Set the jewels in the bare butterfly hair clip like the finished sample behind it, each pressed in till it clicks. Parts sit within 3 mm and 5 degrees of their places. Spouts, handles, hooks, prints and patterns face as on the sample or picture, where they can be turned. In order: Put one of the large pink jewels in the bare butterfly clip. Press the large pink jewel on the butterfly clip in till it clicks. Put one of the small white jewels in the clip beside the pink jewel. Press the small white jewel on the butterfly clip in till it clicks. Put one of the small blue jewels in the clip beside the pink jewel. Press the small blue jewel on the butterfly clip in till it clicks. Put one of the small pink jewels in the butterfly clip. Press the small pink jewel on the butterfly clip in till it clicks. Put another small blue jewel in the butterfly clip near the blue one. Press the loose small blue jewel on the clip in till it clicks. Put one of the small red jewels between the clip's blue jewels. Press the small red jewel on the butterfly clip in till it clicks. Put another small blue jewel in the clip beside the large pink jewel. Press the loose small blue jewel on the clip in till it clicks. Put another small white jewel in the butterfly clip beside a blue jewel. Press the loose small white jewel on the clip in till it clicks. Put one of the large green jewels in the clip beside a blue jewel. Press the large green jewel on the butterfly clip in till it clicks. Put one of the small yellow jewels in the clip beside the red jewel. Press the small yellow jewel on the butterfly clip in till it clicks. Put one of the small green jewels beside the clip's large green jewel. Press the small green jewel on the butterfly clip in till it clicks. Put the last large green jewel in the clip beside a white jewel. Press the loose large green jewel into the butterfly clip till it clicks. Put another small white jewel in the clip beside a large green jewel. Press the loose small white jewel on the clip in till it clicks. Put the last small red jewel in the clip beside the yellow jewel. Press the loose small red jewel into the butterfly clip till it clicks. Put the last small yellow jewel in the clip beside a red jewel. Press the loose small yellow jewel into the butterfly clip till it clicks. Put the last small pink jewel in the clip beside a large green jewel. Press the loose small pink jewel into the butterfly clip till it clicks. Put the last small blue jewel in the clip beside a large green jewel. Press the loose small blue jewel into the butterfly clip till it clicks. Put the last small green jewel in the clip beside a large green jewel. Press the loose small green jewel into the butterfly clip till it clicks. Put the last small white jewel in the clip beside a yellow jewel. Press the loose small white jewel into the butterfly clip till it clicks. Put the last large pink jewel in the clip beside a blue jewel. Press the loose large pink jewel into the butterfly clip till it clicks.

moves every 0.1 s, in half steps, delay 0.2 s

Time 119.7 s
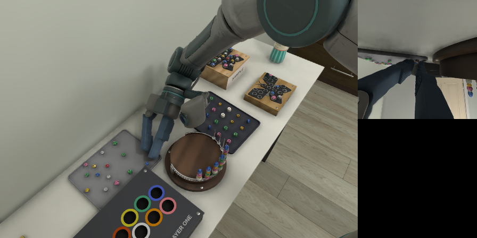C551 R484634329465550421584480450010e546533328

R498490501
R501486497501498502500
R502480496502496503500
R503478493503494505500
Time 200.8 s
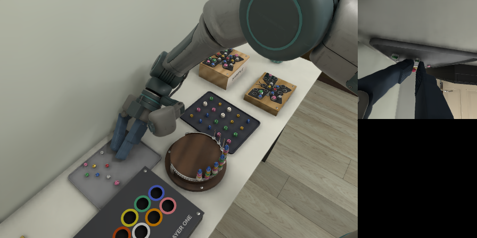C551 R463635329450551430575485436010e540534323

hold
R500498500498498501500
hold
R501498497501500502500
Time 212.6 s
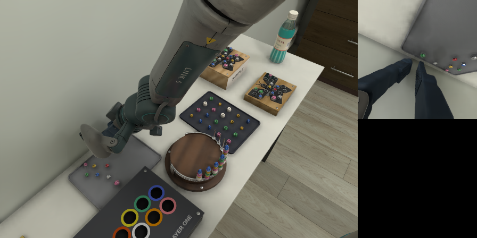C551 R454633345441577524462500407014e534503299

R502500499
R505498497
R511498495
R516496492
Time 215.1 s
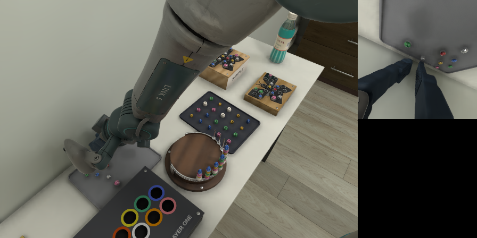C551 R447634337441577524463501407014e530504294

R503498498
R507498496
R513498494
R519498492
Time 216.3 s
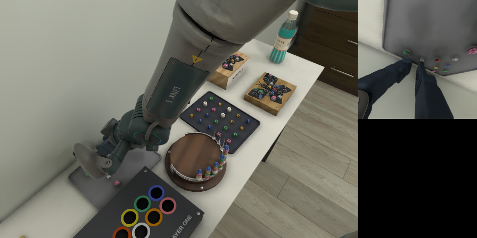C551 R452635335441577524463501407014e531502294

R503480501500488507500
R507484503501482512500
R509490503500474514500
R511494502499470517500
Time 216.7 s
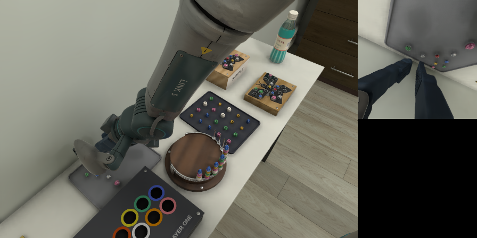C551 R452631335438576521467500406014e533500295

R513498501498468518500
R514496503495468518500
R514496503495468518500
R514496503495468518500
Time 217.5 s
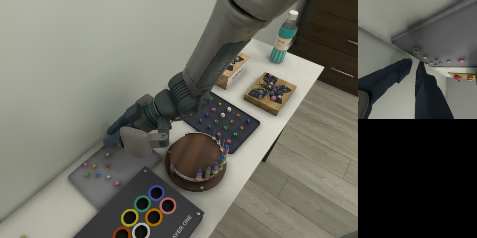C551 R457630337420559488510493401014e541508312

R507500500496486508500
R506498498498492504500
hold
hold
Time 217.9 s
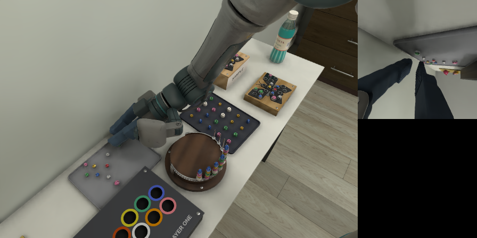C551 R459630338419552473526490404014e544515319

R499498498
hold
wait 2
R498504497
R492512496
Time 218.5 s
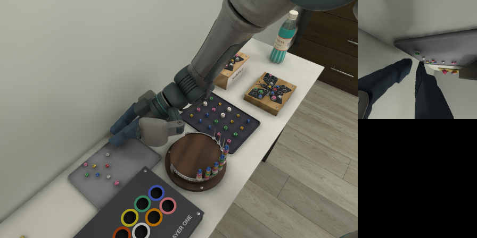C551 R459630338419551471528490405014e544516319

R492518496
R495516496
R499510498
R499506498
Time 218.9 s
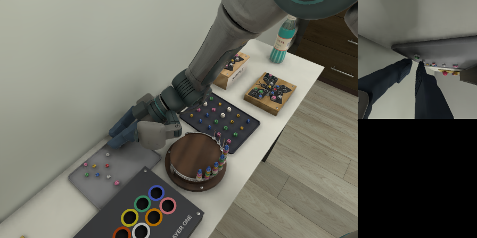C551 R458633338419551471528490405014e543518320

R501504497
R501502497
R500500500
hold
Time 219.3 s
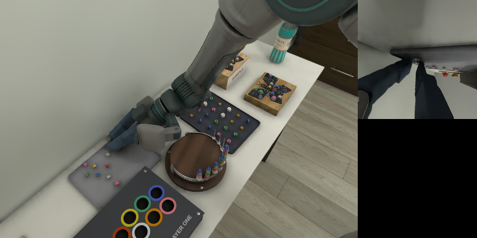C551 R457635338419551471528490405014e542520320

hold
hold
R500498500500500500496
hold
hold
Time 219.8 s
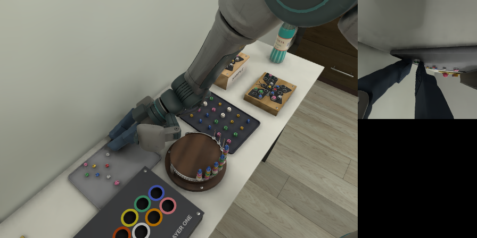C551 R457635338419551471528490405014e542521320

hold
R502498499500500500497
hold
hold
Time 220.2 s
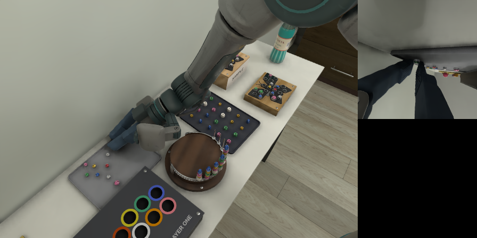C551 R457635338419551470528490405011e542521320

R501494497
R501488497
R502478499
R504474499
R503480498
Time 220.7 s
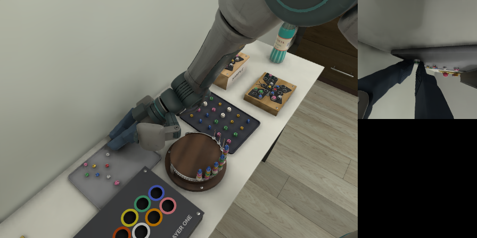C551 R457635338419551470528489405010e542520320

hold
hold
R502498499
hold
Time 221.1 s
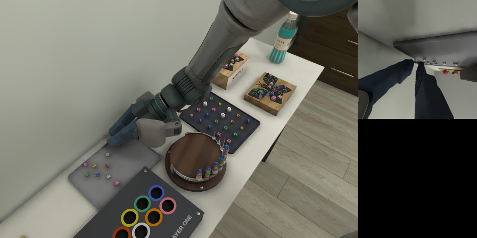C551 R458632338419551470528489405010e543518320

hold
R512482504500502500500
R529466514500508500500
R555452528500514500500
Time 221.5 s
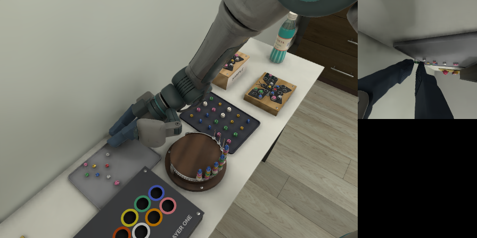C551 R458632338419551470528489405010e543518320

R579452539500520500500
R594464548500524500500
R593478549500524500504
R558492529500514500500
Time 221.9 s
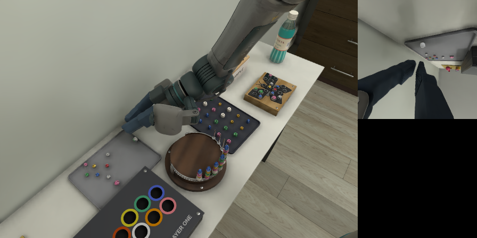C551 R470623345416551480517489402006e551508320

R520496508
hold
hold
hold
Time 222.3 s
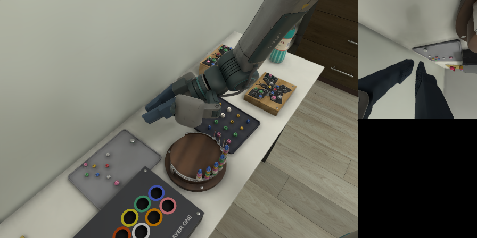C551 R480621351415551487508489401010e559504323

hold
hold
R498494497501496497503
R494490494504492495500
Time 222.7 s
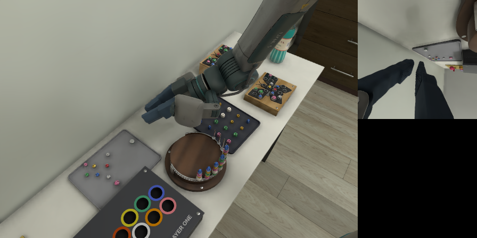C551 R480621351415551487509489401010e558504322

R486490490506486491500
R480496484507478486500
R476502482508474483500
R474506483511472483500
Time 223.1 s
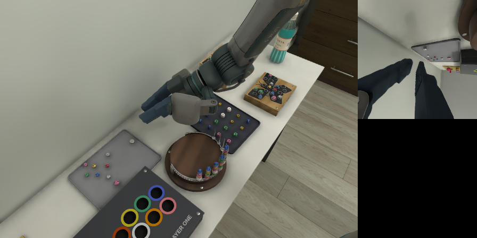C551 R478620349418555482515491402013e558503321

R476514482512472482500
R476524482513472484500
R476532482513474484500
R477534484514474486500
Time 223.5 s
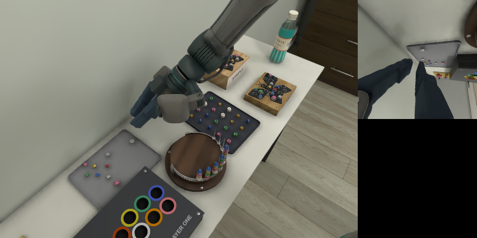C551 R473623346431566472534495406013e553504319

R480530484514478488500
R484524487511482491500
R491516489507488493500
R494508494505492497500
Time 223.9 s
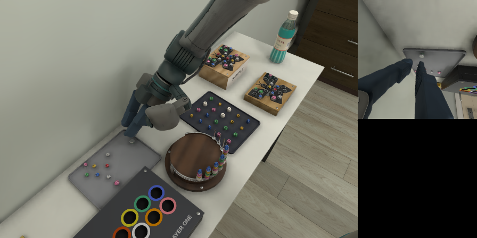C551 R468629344442574467548500413013e547509317

hold
hold
hold
R501504497
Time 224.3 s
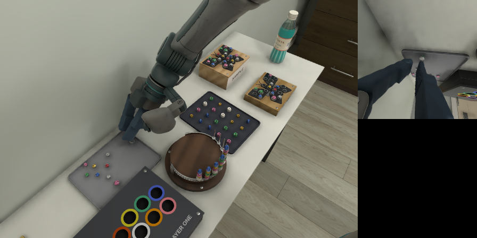C551 R467632343446577466554501416013e544511317

R498510497499502498500
R498510497
R501504497500500500500
hold
R501500497
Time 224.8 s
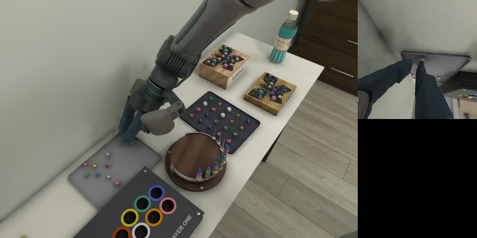C551 R466634342447578466553500415013e543512317

hold
R499500496
R498500494
R497498492
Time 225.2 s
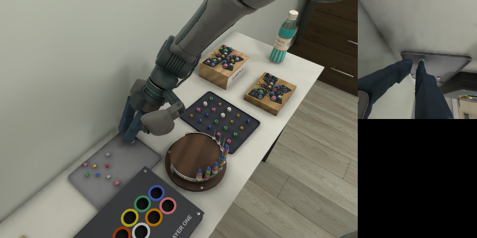C551 R466634342446577466554500416013e543513317

R496500493
hold
R499498496
R501496497
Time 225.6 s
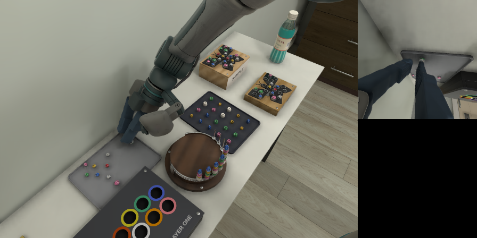C551 R465634342446577466554500416013e543513317

R501490497498500504500
R501484497495500511500
R507482500489500517500
R509484503486500522500
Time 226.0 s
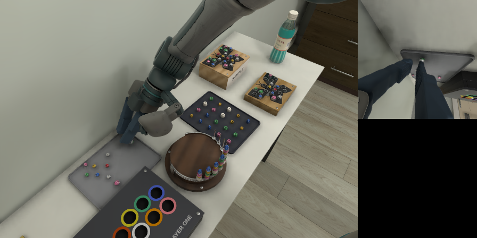C551 R465634341446577466554500416013e543513317

R511490505486500522500
R509494503489500519500
hold
hold
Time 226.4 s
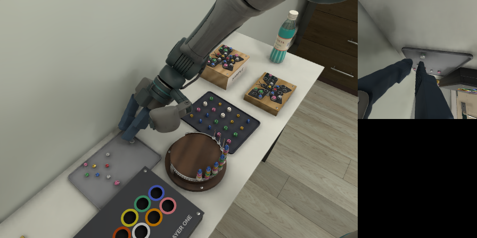C551 R466631342438567460554500416013e546515321

hold
R498504497508500490500
R496510498514500478500
R494510494517500474500
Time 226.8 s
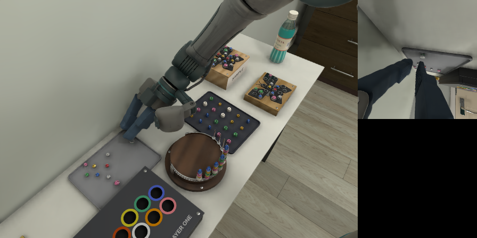C551 R467631343433562458554500416013e547517323

R498508497515500476500
R501506497510500486500
R501502497506500494500
R501500497
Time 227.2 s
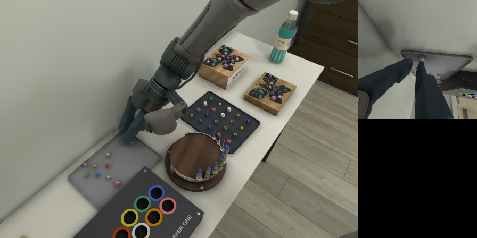C551 R466634342444575465554500416013e544513318

R498500497
R497500495
R496498493
hold
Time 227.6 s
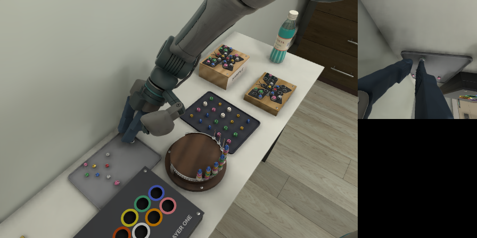C551 R466634342446577467554501416013e543513317

R498498494
R499498496
hold
hold
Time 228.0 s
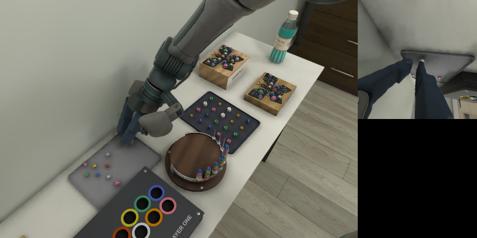C551 R465634342446577467554501416013e543513317

hold
hold
R499498498
R498498497
R497496495
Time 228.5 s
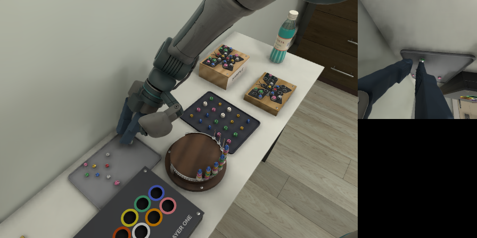C551 R465634341446577466554501416013e543513316

R497492495
R501490497499500503500
R503488498496500505500
R508484502492500513500
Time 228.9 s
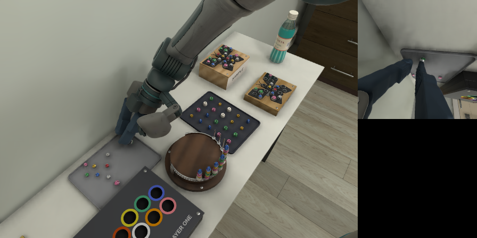C551 R464634341446577466554501416013e542513316

R511482505487500521500
R514488507485500524500
R513494506487500523500
R508496502491500516500
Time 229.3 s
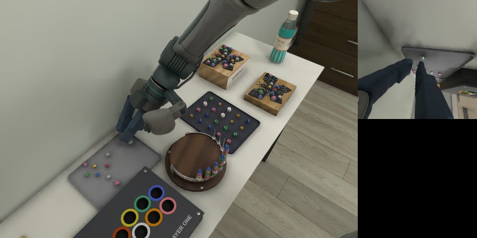C551 R465632341442573464554501416013e545513319

hold
hold
hold
R500504500
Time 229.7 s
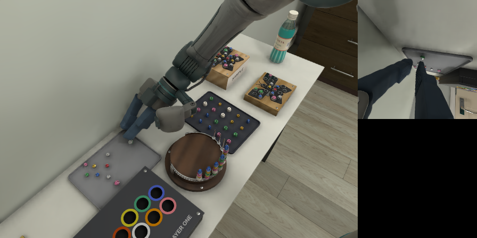C551 R467631343433561458554501416013e547517323

R500508500
R499508498
R499502498
R499500496
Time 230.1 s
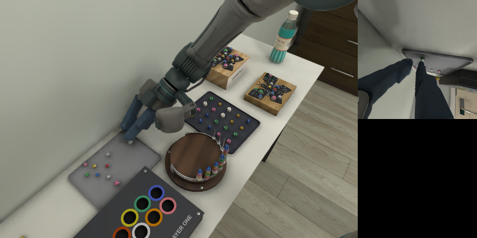C551 R467632343433561458554501416013e547518323

R499500496
R498498494
R497498495
R496498493
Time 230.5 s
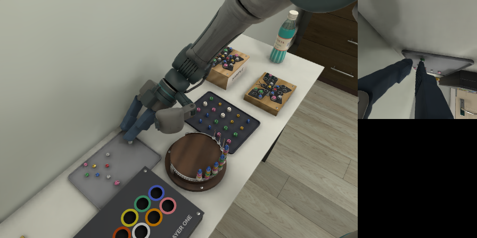C551 R467633343433561458554501416013e547519323

R494498494
R493498493
R493500493
R493500493
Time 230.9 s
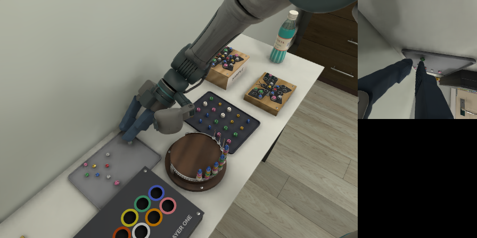C551 R466633342433561458553501416013e546519323

R493500493
R496500493
R496500493
R496500493
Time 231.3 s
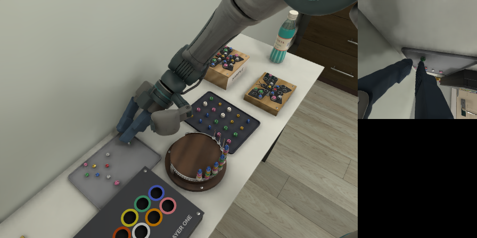C551 R464633341433561458554501416013e545519322

R494500494
R497500495
R497498495
R496492493
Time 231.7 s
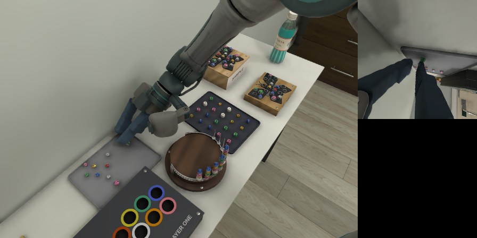C551 R463633340433561458554501416013e545519322

R496488493497500502500
R502484492491500504500
R508484490483500504500
R511488488479500504500
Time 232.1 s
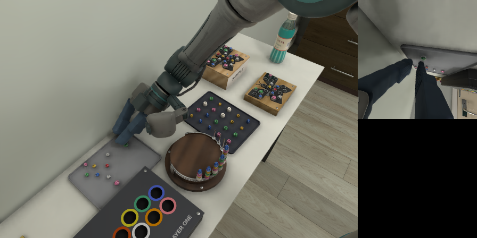C551 R462633340433561458553501416013e544519321

R513492487482500505500
R509496492488500503500
hold
hold
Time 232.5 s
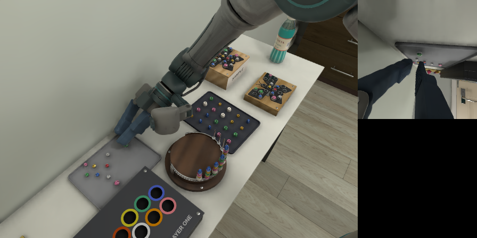C551 R464631338431553450554491416013e546522324

hold
R498504494500500500500
R494514492497500499500
R494518492
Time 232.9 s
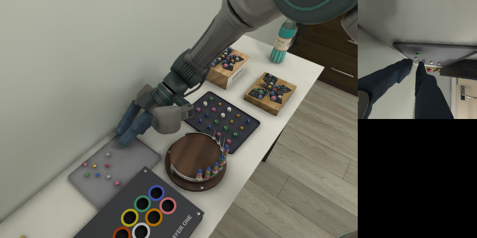C551 R464630338431551449554490416013e546522324

R497516495
R499510496
R501508497
hold
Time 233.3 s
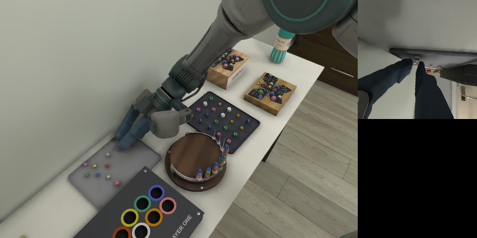C551 R463634337431551448554488416013e545526324

R502500499
R500500500
hold
hold
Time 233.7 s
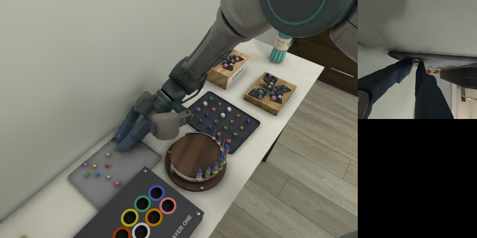C551 R463635336431550448554488416013e544527325

R499500498500502500497
hold
hold
hold
R499500498502500499497
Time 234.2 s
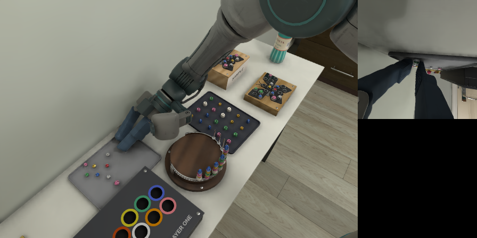C551 R463635337430550449553488416011e544527325

hold
hold
R501494497
R501488497
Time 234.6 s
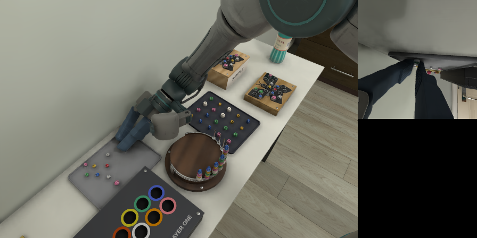C551 R463635337431551449553488416011e544527325

R503478498
R504474499
R504482499
hold
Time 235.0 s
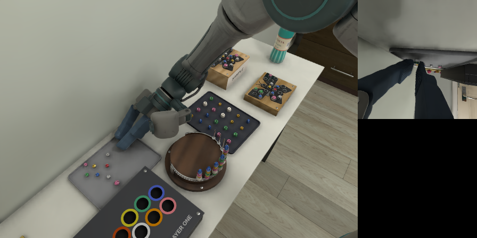C551 R463633337431551449553488416011e545525324

hold
R512480504498504501500
R528464513498510501500
R553452529500518500500
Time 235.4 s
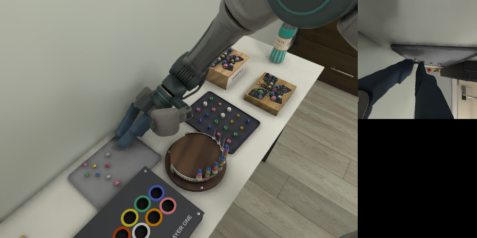C551 R464632337431551449553488416011e545524324

R574454542502524499500
R588464549500530500500
R592478551500532500500
R595490552500532500500
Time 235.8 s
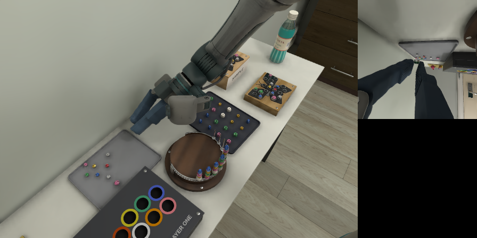C551 R473624343425551457543488410011e553513325

R596494554500532500500
R596498554500532500500
R593498553500532500500
R595498552500532500500
